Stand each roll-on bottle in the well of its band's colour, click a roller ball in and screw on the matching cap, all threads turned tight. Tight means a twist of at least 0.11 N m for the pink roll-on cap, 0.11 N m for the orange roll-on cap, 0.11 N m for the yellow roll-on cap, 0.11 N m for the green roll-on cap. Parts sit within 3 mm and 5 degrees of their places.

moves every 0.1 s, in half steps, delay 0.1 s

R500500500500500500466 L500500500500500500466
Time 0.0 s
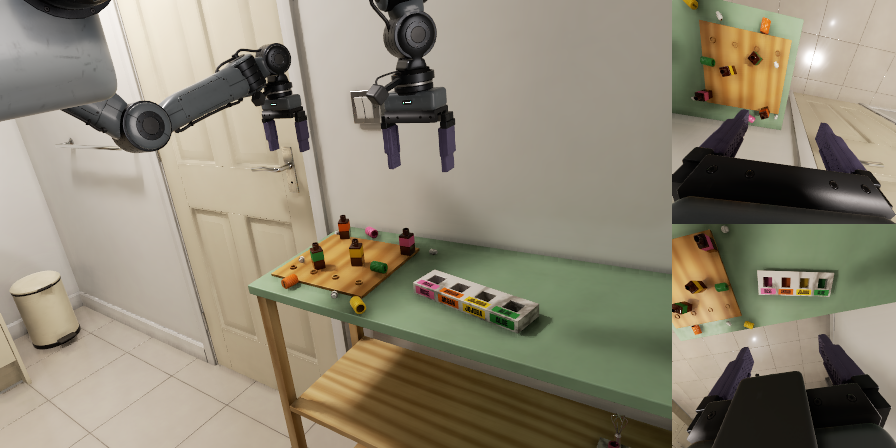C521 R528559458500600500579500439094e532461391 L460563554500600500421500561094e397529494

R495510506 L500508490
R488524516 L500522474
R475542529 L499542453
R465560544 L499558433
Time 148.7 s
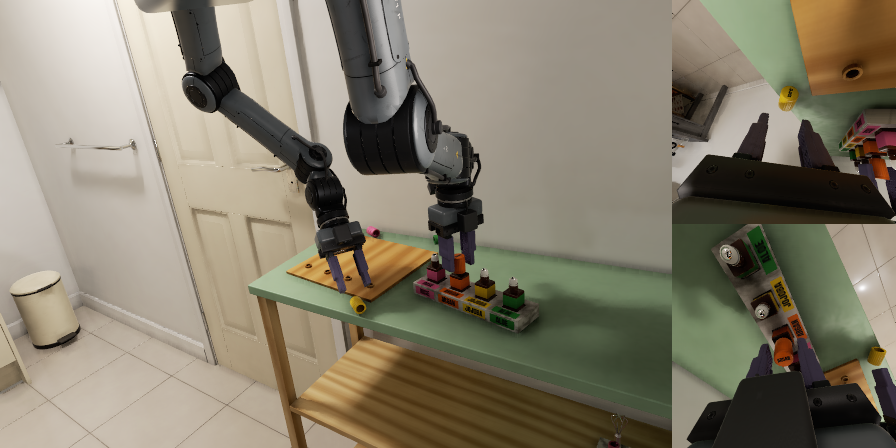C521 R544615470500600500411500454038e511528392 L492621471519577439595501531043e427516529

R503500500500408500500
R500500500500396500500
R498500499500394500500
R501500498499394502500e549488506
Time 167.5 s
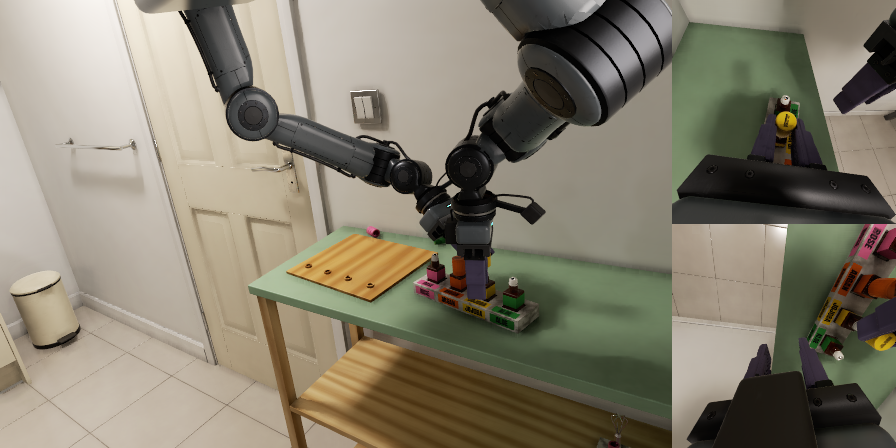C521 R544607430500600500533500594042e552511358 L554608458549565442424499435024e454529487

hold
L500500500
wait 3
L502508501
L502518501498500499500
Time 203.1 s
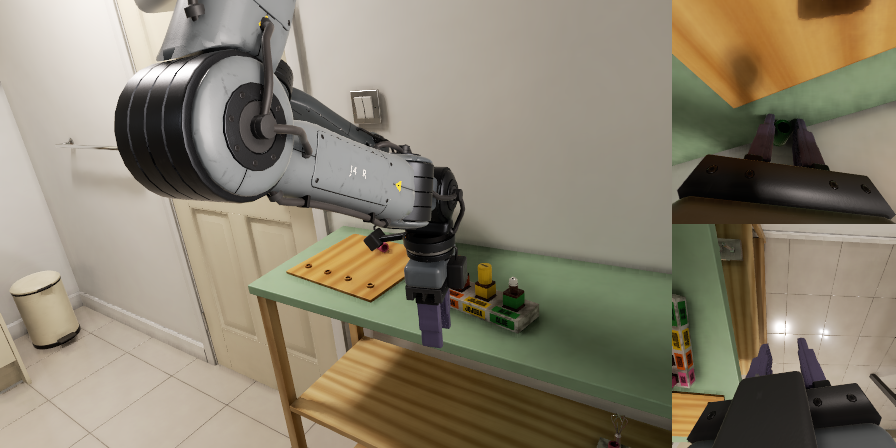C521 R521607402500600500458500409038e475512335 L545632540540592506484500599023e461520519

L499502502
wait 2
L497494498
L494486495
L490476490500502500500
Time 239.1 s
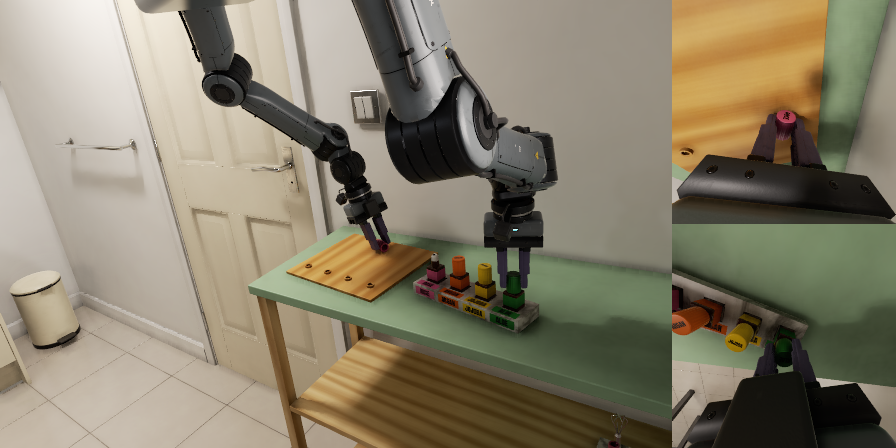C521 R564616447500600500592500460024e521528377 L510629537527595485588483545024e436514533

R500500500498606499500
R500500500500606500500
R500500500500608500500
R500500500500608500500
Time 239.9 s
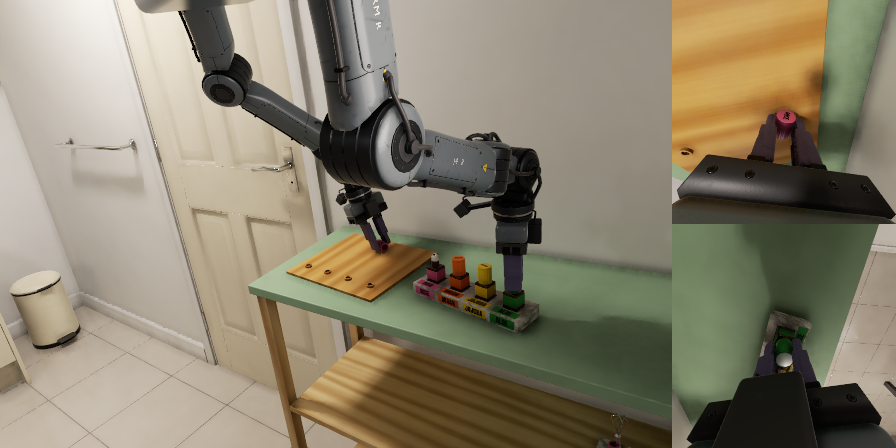C521 R564616447500600500453500412024e504529387 L510629537527595485588483545024e436514533

R500502500498560499513
R499500502498532499500
R500500500
hold
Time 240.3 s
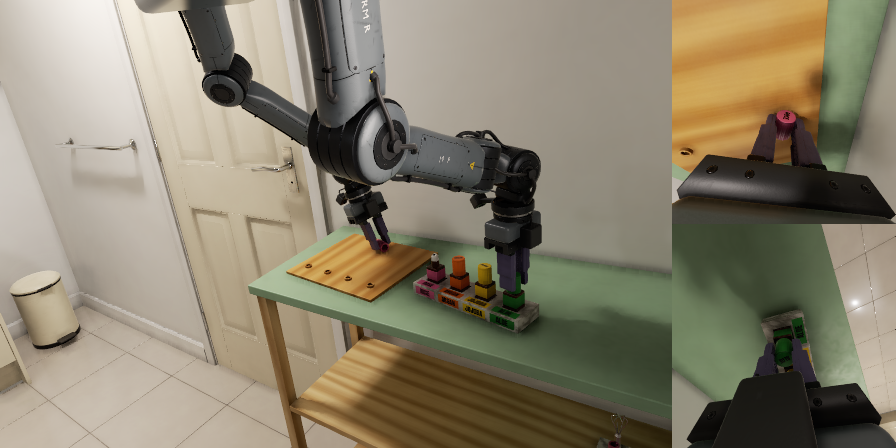C521 R564616447500600500418500443026e501529392 L510629537527595485588483545024e436514533

hold
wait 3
R502500501
hold
hold
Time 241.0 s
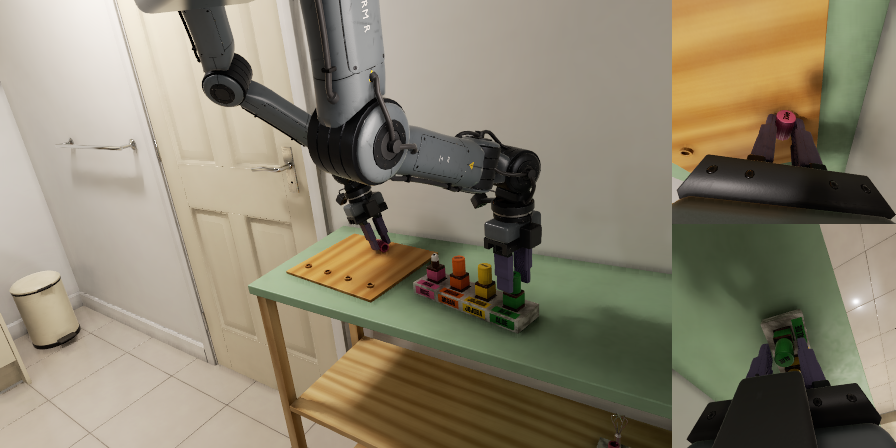C521 R564616447500600500417500444038e502529392 L510629537527595485588483545024e436514533

hold
R500484500 L500480500
R497468498 L500464500503504500500
R484462482 L499474502508528496500
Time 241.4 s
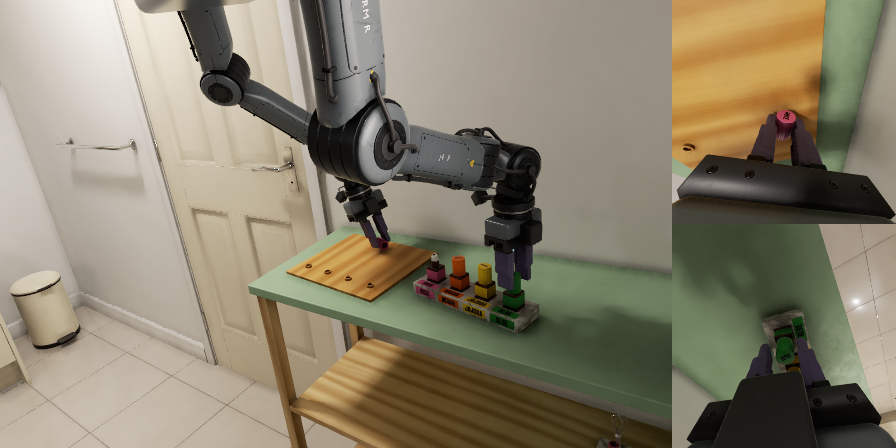C521 R564614447500600500417500444038e501529391 L510626537527595485588483545024e435514534

R470464461 L501492498515556491500
R453476437 L502500497520580488500
R441490420e438494423 L500500500527596485500
R433498414e428486423 L499500502528602484500
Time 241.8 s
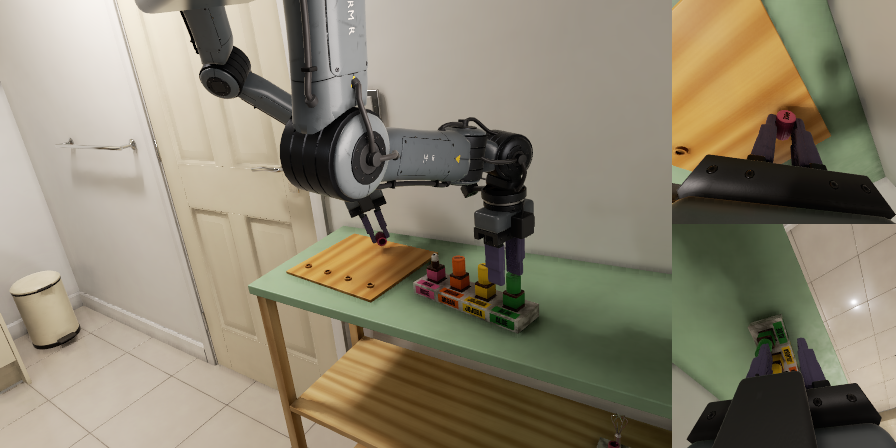C521 R556607437500600500417500444038e494529381 L510624537526595485596473497024e434510538

R434500412e424478432 L500500500528602484500
R437500415 L500500500528602484500
R441498423 L500500500528600484500
R455500441 L499500502524586486500
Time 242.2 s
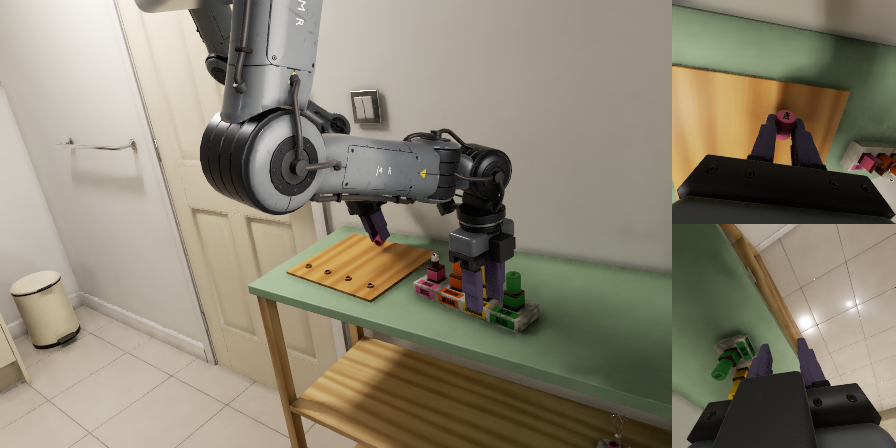C521 R542607418500600500417500444038e478525366 L510625537526595485560472425024e438505544

R472500465 L501498498520568488500
R490500484 L507496488514540486500
R497500495 L515492474511514483500
L520490455510504477500
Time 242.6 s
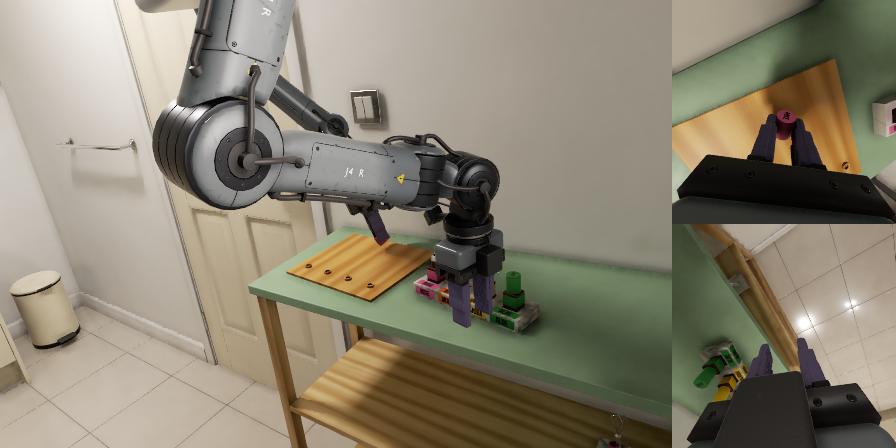C521 R537607411500600500417500444038e469520361 L511624535530594486521480404024e440503547

L529484441512502469500
L530482437512502466500
L530482437512504466500
L532480436513506464500
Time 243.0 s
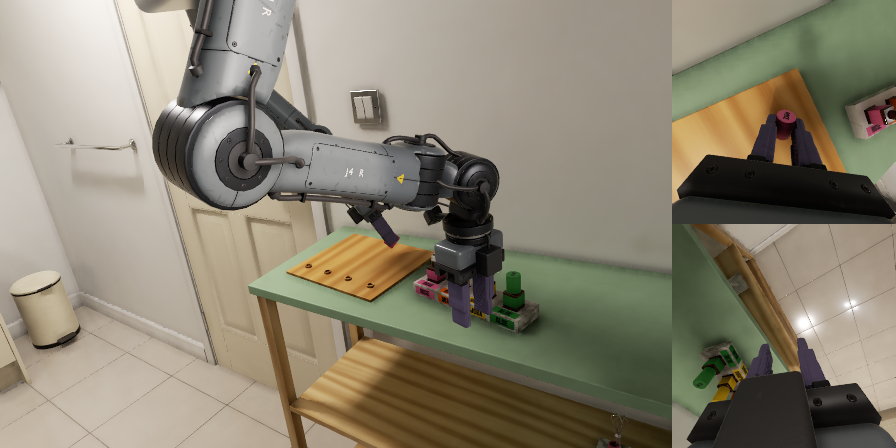C521 R536607411500600500417500444038e469521361 L518620521553585494513485402024e432506543

L531480435511506463500
L529480434510504465500
L528478435510504465500
L529478434510506462500
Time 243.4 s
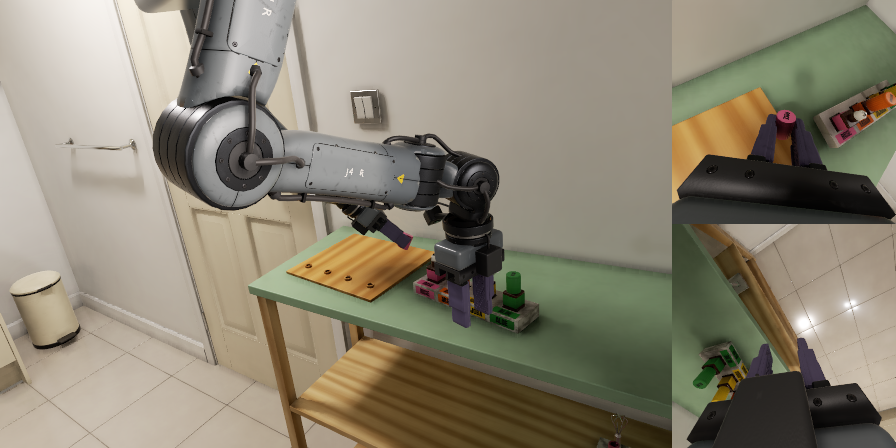C521 R536607411500600500417500444038e469521361 L524616508571570497507489401024e430510537

L529478434510508462500
L528478433509508463500
L528478433506508464500
L526478434504508465500
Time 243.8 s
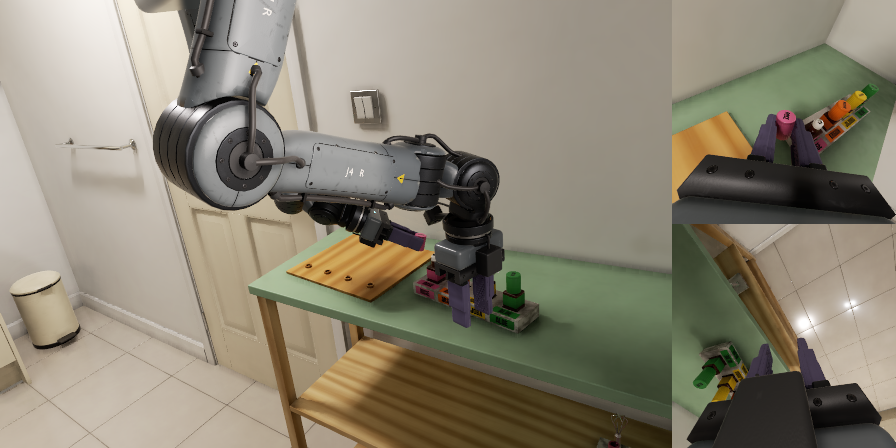C521 R536607411500600500417500444038e469521361 L530611494588548496499495400024e431518526

L524480440505508468500
L519484456504506475500
R500500500 L510490472502504484500
L503496487501502493500
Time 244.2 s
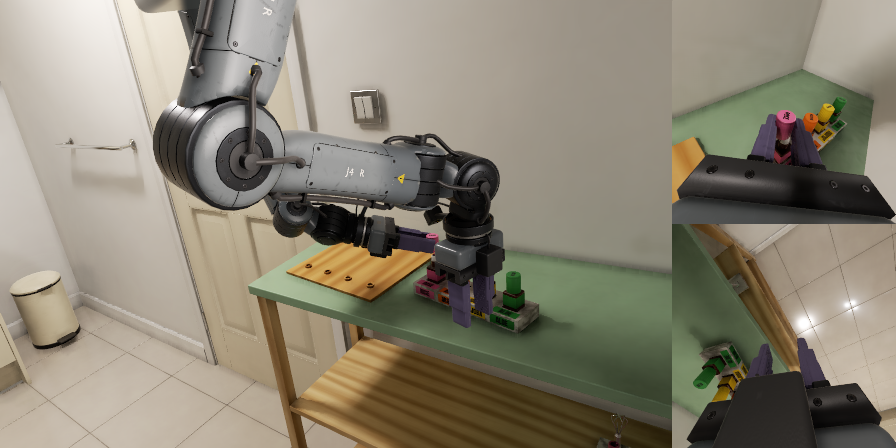C521 R536607411500600500417500444038e469521361 L535607482596529493493499400024e435524514

hold
L502500501
L502500501500502500500
hold
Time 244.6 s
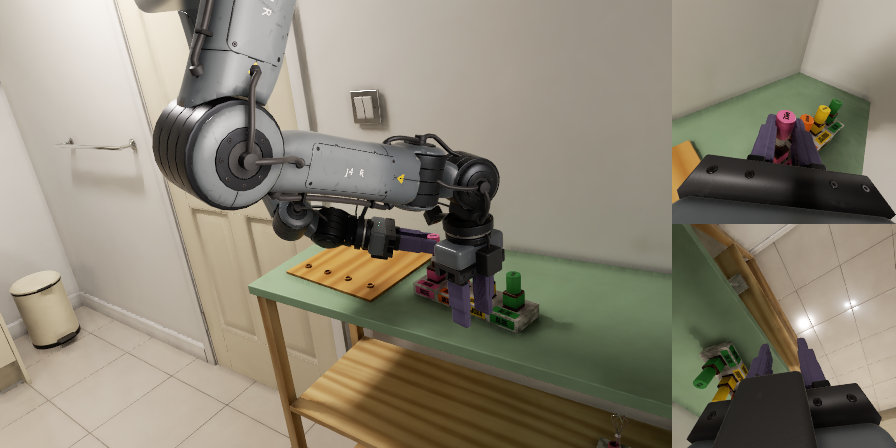C521 R536607411500600500417500444038e469520361 L535607481596527492492500400024e435525511

hold
hold
L498510499500500503500
L497520500
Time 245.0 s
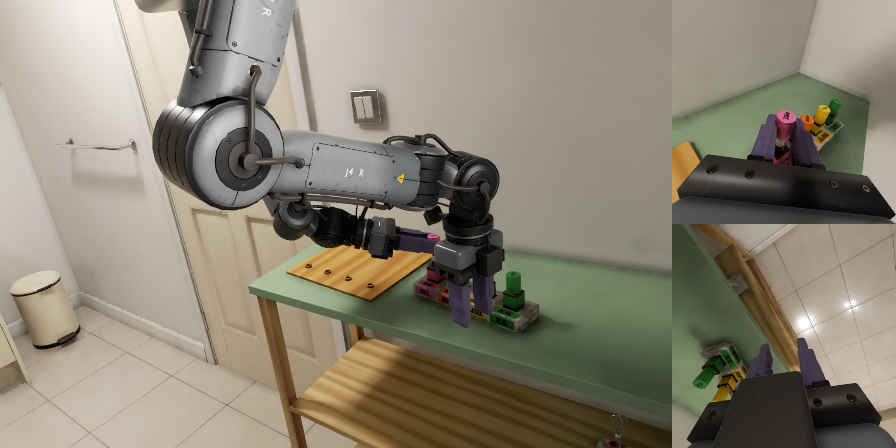C521 R536607411500600500417500444038e469520361 L535607481596527492491500400024e435525512

L500524500
L500524500
L500520500
L499514502
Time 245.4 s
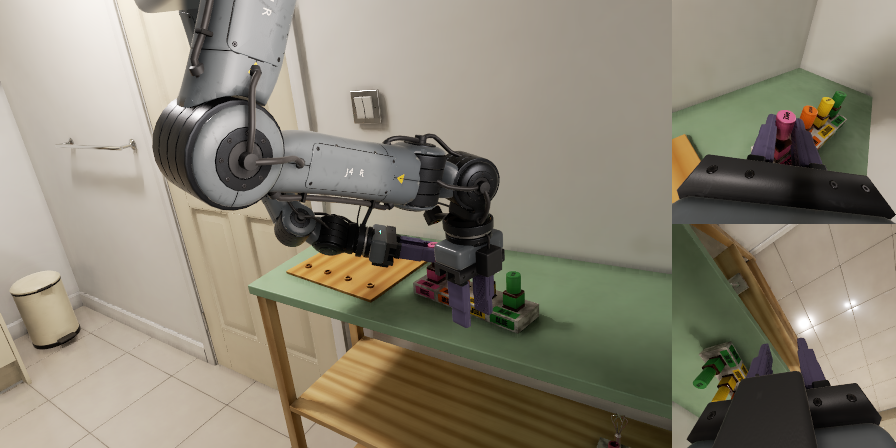C521 R536607411500600500417500444038e469520361 L535612481596528492491500400024e437526508

L500506500
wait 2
L499500502502500501500
hold
L499500502500500500512
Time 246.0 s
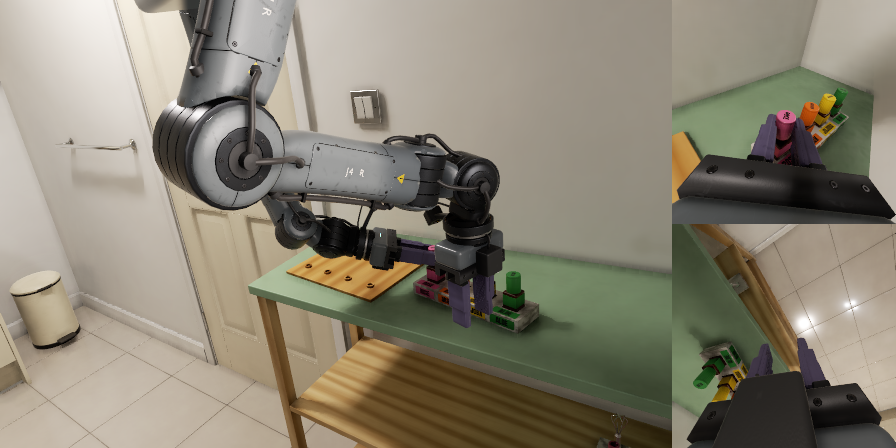C521 R536607411500600500417500444038e469520361 L535613481596528491491500400024e438527506

hold
hold
hold
hold
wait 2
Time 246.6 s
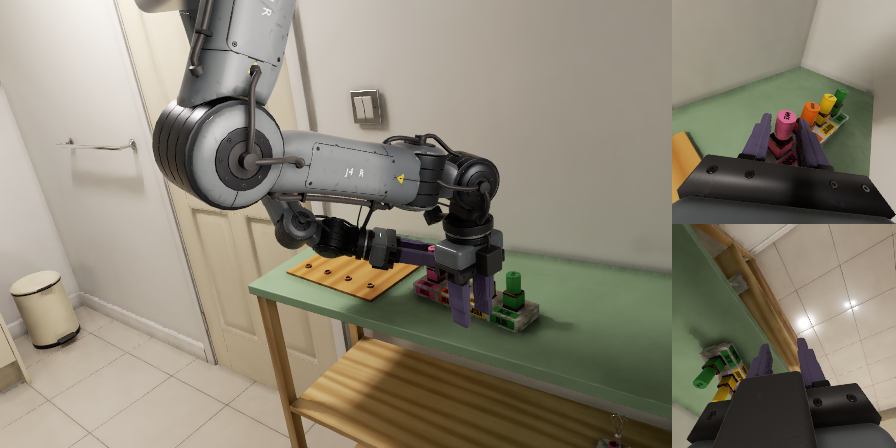C521 R536607411500600500417500444038e469520361 L535613481596528492491500400036e438527506

hold
L500486500
L500468500
L502448501
L502432501
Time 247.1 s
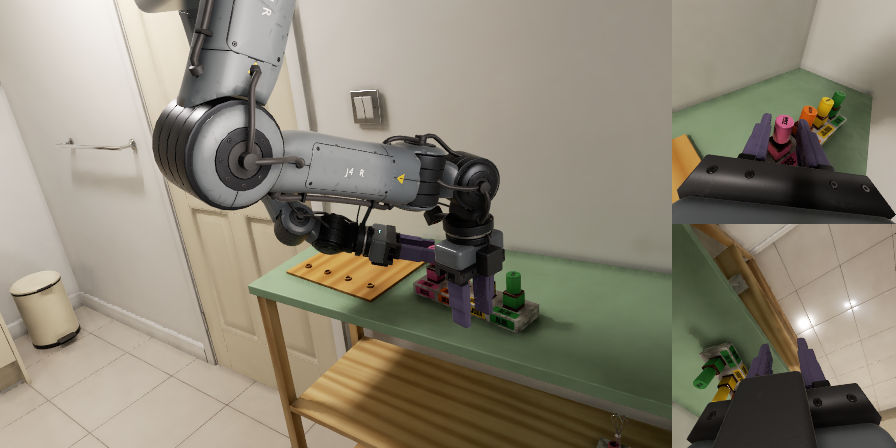C521 R536607411500600500417500444038e469520361 L535610481596528492491500400036e436526510

L500428500
L498434499500500500500
L501452498
L503470500
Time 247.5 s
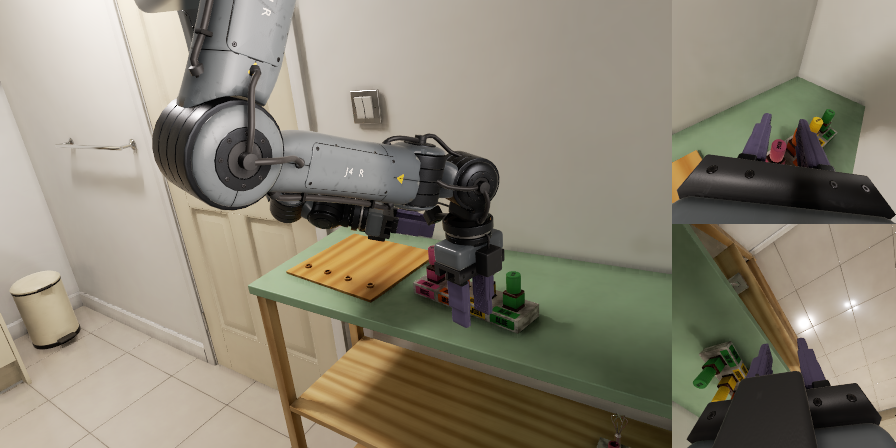C521 R536607411500600500417500444038e469520361 L535595481595529492491500400036e431520522

L500486500
hold
hold
hold
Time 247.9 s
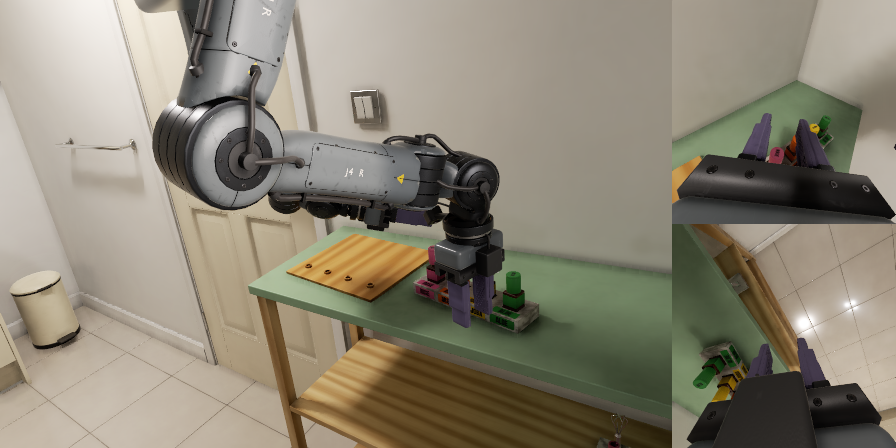C521 R536607411500600500417500444038e469520361 L535591481596528492491500400036e430519524

hold
L502500501499498502500
L504502501494496501500
L509502502489494504500
L513504503482490506500
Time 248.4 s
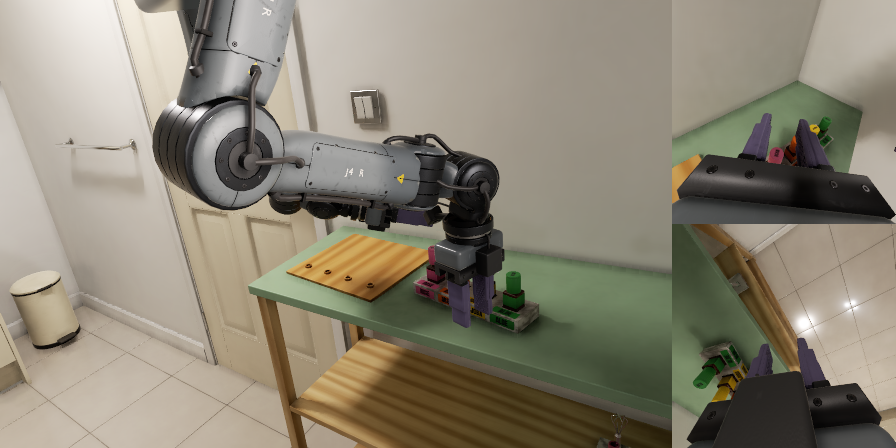C521 R536607411500600500417500444038e469520361 L535592481595529493493497400036e430519524

L516504505477486507500
L518506504473482509500
L521506506469476511500e509508489
L522508507463474511500e513508487
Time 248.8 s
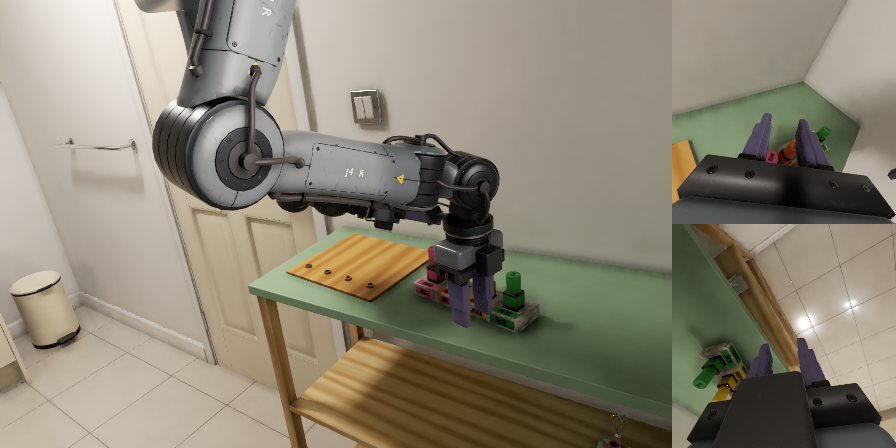C521 R536607411500600500417500444038e469520361 L539593482594534498506478403036e430520521

L525508510456470511500e511508483
L524510511453466511500e509510479
L524510509449462513500e509512479
L524510509446458513500e510512477
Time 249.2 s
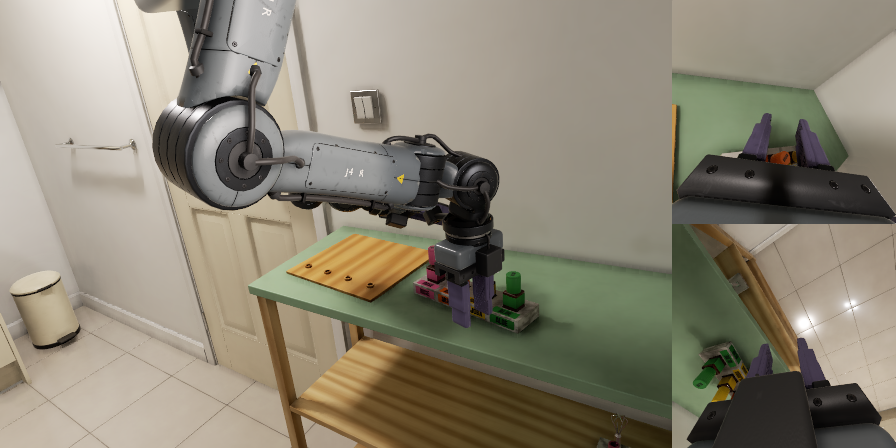C521 R536607411500600500417500444038e469520361 L545595484590543507531449420036e433522518

L523510510443452511500e513510474
L518510509440448511500e511510473
L515510507440446511500e511510473
L512510507439442510500e512510472
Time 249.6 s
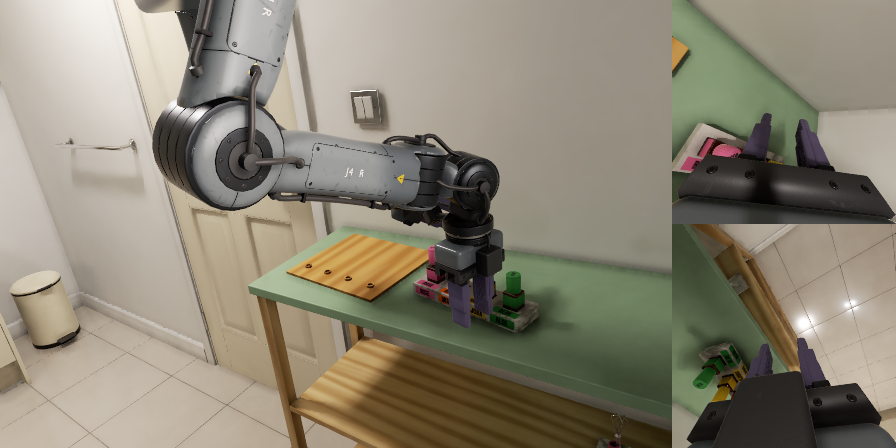C521 R536607411500600500417500444038e469521361 L549597486581557517559427466036e435525512

L508510506439438510500e511510470
L505508504439434510500e512510469
L500508503441432510500e514508470
L496508502444430509500e514506470
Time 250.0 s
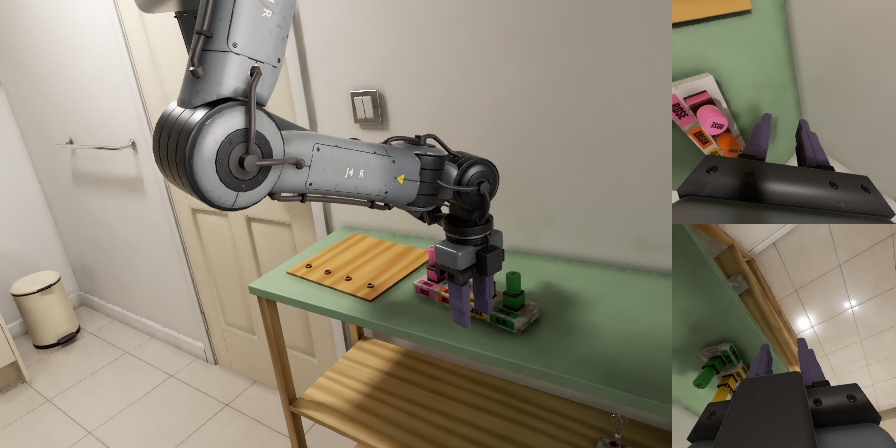C521 R536607411500600500417500444038e469521361 L551599488564574523563433540036e438527504

L493506499447428509500e512506469
L490504497449428510500e512506469
L485502496453428511500e511506470
L482500496457428512500e511504470
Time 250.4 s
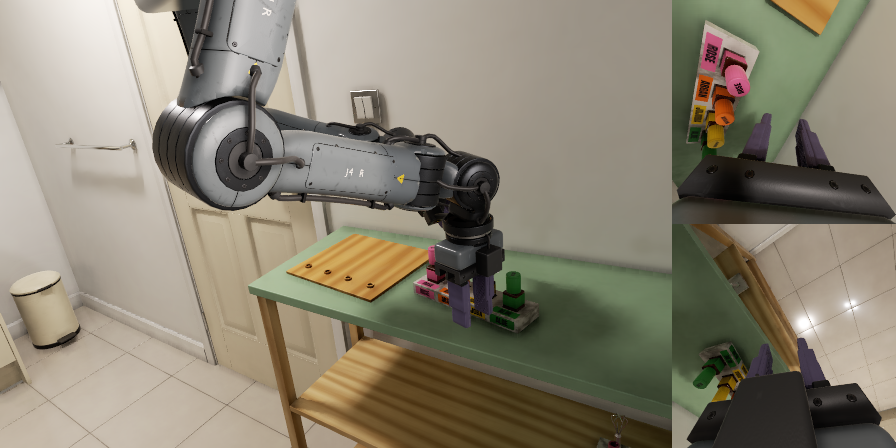C521 R536607411500600500417500444038e469521361 L549600487547585522536459584036e440528499

L481500492460428512500e511504470
L480498489464430513500e511504473
L477498490469434514500e510502475
L477496490474438513500e509500476
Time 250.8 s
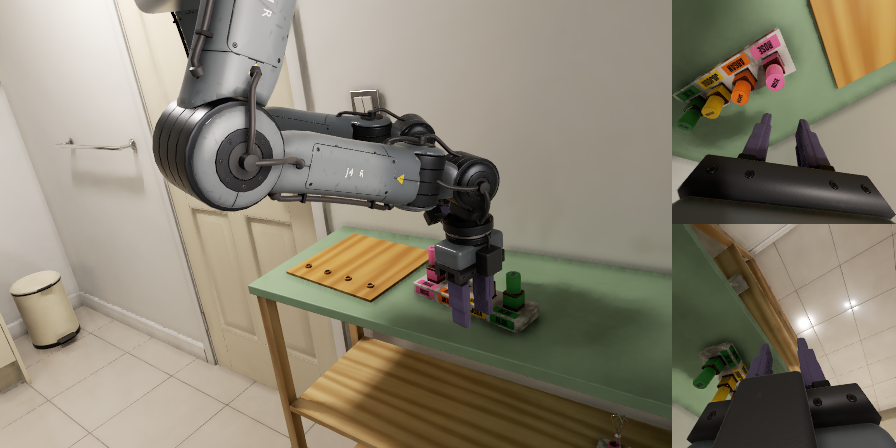C521 R536607411500600500417500444038e469521361 L544600485528595516487487598036e442529493

L477494490477442513500e507500478
L477494490479446514500e508502481
L479494491482450514500e508502481
L482494491484456513500e506500482
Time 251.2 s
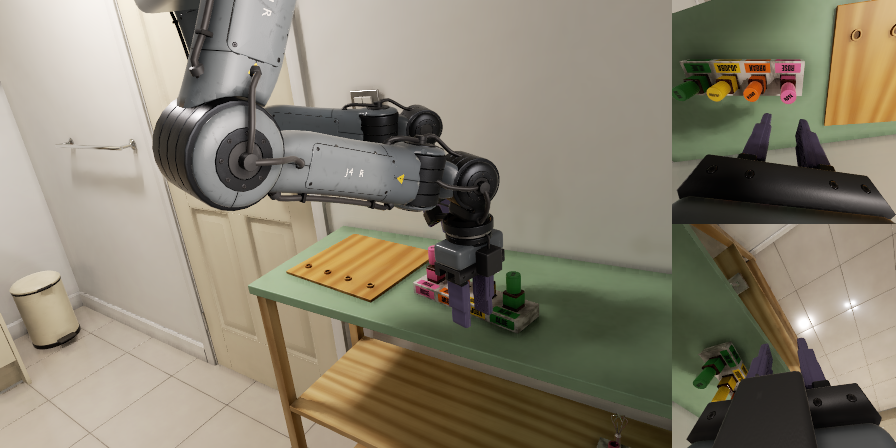C521 R536607411500600500417500444038e469521361 L539599483513599508447500585036e444530488

L485492490489464511500
L485494493491470511500
L487496494493474509500
L491496495495482506500
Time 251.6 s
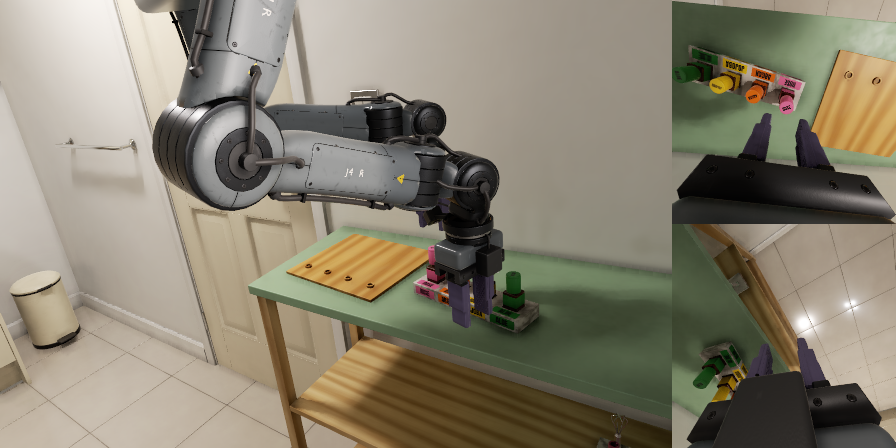C521 R536607411500600500417500444038e469521361 L535597481502600501425501566036e445529483

L494496498499488504500
L498498499500494503500
hold
hold
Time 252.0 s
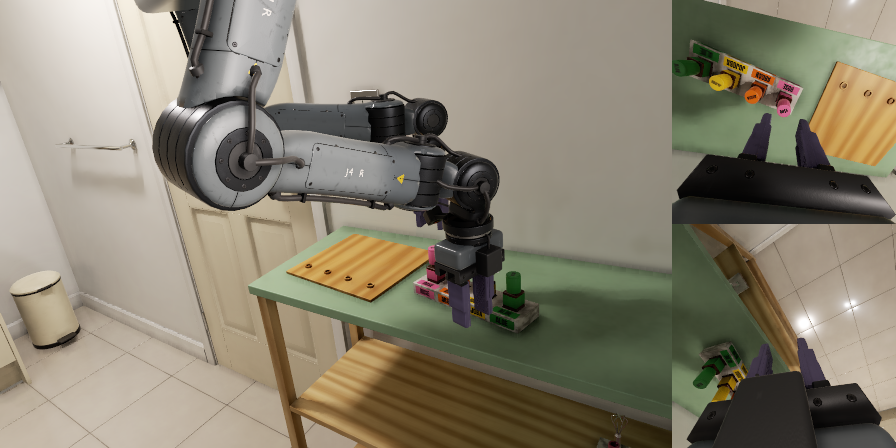C521 R536607411500600500417500444038e469521361 L535597481500600500421500561036e446529483

hold
L500520500498500499506
L500542500
L498562499e507500488
L500572500
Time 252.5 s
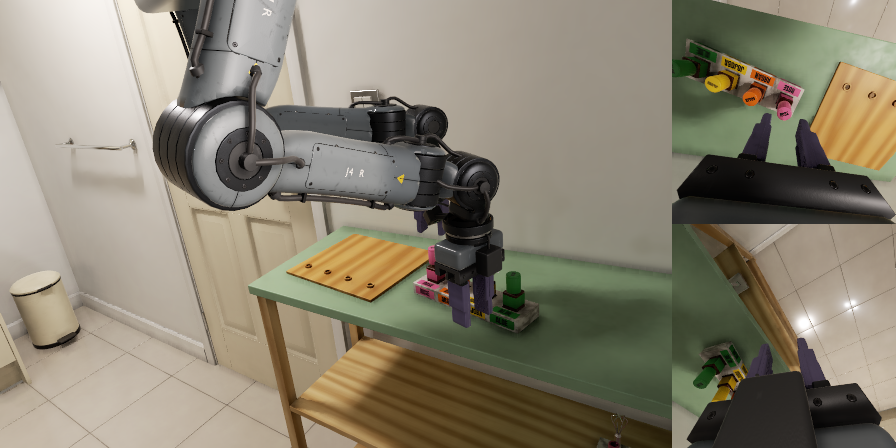C521 R536607411500600500417500444038e469521361 L535603481500600500421500561036e447529480

L500558500
L501536498
L500518500
hold
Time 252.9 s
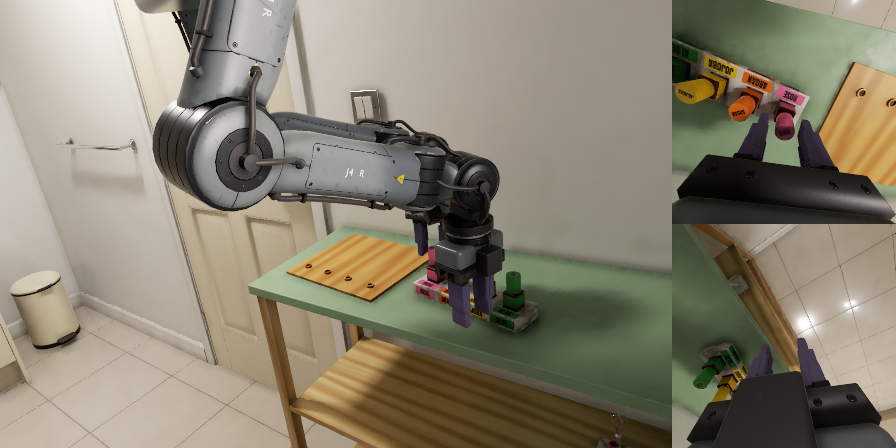C521 R536607411500600500417500444038e469521361 L535614481500600500421500561042e450529479

hold
hold
L499500502500500500488
hold
hold
